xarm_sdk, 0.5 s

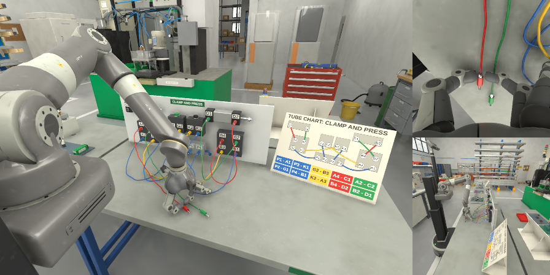R 395 -154 790, 3 -2 -100, 85 -53 3, 14, tips 0 -20 158, 30 125 157, 0 17 160, -30 122 159. Base. Camera -166 -378 1392, 87 19 -45, 21 -98 -2
arm.set_servo_cartesian([394.6, -153.9, 789.6, 178.1, 0.1, 58.0])
arm.set_gripper_position(76)
arm.move_thumb(0.0, -20.1, 158.1)
arm.move_index(30.3, 124.8, 156.8)
arm.move_middle(0.0, 16.9, 159.9)
arm.move_ring(-30.3, 122.1, 159.3)
base.move(0.0, 0.0, 0.0)

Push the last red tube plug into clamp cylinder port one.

arm.set_servo_cartesian([394.5, -153.6, 788.5, 178.0, 0.0, 58.1])
arm.set_gripper_position(18)
arm.move_thumb(0.0, -15.1, 158.1)
arm.move_index(30.3, 125.7, 156.6)
arm.move_middle(0.0, 11.9, 159.9)
arm.move_ring(-30.3, 125.4, 156.1)
base.move(-0.2, 0.0, 0.0)
